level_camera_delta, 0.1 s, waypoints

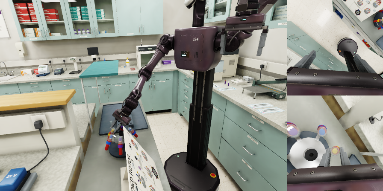R -219 553 853, -60 78 -15, -75 -50 43, 25. L 353 76 599, 0 100 0, -72 0 70, 110. Base. Camera 684, -2 36 93, 100 5 0

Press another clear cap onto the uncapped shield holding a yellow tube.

R497508503499499501491 L500500501500500500500 B500500500
